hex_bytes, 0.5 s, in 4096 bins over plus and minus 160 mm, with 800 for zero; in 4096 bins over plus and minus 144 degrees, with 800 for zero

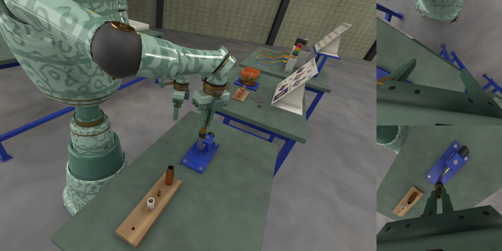R 112 363 535, 0 100 1, 88 0 47, 13. L 17 481 780, 0 100 0, 11 0 99, 110. Base. Camera 1376, 8 58 81, 99 -14 0

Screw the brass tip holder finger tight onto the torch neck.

8007FB804800800858BF9800800800800800800000800800800
